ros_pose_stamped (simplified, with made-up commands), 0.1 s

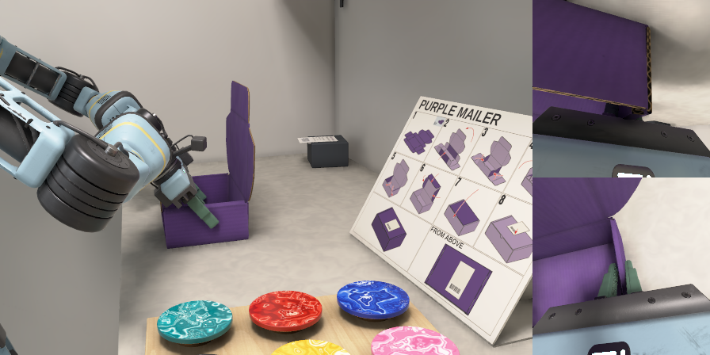R 464 -93 50, 59 -6 -81, -12 -99 -1, 15. L 497 142 29, 58 -8 -81, 13 99 0, 9. Base. Camera 242 -1061 397, 32 91 -26, 94 -34 -4
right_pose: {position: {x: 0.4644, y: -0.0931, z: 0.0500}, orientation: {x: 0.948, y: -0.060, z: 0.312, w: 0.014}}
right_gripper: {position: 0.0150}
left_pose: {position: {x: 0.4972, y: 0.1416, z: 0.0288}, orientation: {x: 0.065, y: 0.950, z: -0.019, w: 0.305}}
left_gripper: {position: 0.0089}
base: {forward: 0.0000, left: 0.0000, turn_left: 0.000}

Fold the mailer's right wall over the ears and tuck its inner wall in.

right_pose: {position: {x: 0.4647, y: -0.0984, z: 0.0427}, orientation: {x: 0.949, y: -0.058, z: 0.308, w: 0.022}}
right_gripper: {position: 0.0080}
left_pose: {position: {x: 0.4977, y: 0.1403, z: 0.0268}, orientation: {x: 0.065, y: 0.948, z: -0.021, w: 0.311}}
left_gripper: {position: 0.0046}
